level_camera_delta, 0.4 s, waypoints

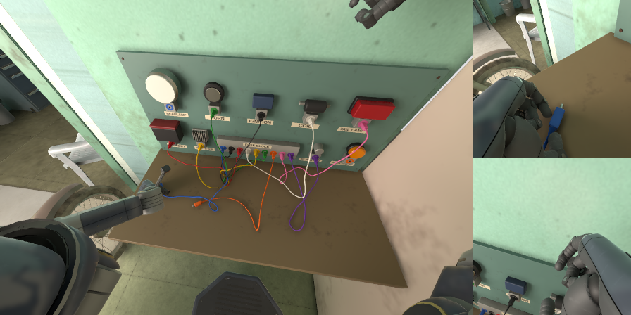R 195 65 373, -48 84 24, 16 -19 97, 24, tips 16 19 106, 16 74 108, 6 43 74, -10 40 66, -22 39 60. L -324 653 376, 15 90 40, 91 2 -40, 11, tips 18 -28 106, 17 -66 108, 6 -43 74, -10 -40 65, -21 -40 59. Base. Camera 654, 0 76 65, 100 0 0

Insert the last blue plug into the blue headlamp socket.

R500499499500500500501t499499500i500500500m500500500r500500500l501500499 L502504500510501496501t500500500i500500500m500500500r500500501l500501501 B500500500
